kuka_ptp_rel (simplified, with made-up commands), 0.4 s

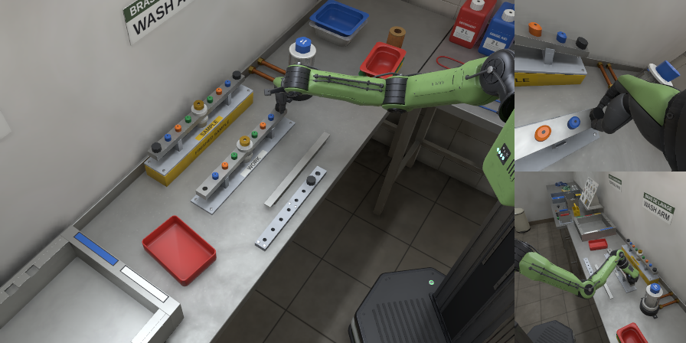R joints 22 39 77 -93 75, 491 -546 80, 0 0 -100, 4 -100 0, 12, tips 15 27 125, 17 64 126, 6 45 69, -10 41 62. Torso joints 776. Base. Camera 736 567 1183, -10 -61 -79, -99 14 1

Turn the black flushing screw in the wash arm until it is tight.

PTP_REL {A1 -0.07, A2 0.04, A3 0.09, A4 -0.03, A5 0.04}
GRIP(19.2)
SET_thumb({thumb_x -6.3, thumb_y -21.5, thumb_z 5.1})
SET_index({index_x -1.1, index_y 21.0, index_z 5.0})
